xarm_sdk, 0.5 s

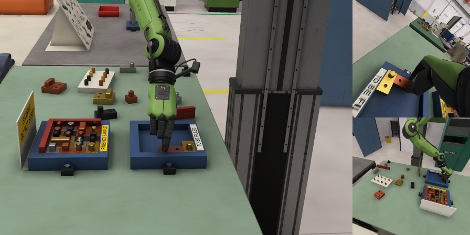R 236 -348 51, 2 -1 -100, 100 -6 2, 7, tips 13 32 125, 15 63 126, 6 45 63, -10 43 55. Base. Camera 1270 -409 558, -92 7 -39, 6 100 4
arm.set_servo_cartesian([235.9, -348.4, 51.0, 179.0, 0.6, 86.7])
arm.set_gripper_position(60)
arm.move_thumb(13.3, 32.1, 124.7)
arm.move_index(15.3, 63.1, 125.6)
arm.move_middle(6.4, 44.8, 62.5)
arm.move_ring(-10.0, 42.8, 55.3)
base.move(0.0, 0.0, 0.0)

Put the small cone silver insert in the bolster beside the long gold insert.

arm.set_servo_cartesian([235.8, -349.5, 78.1, 179.2, 0.5, 95.8])
arm.set_gripper_position(77)
arm.move_thumb(15.0, 30.1, 124.6)
arm.move_index(15.1, 63.1, 125.6)
arm.move_middle(6.4, 43.7, 69.5)
arm.move_ring(-10.0, 39.8, 61.3)
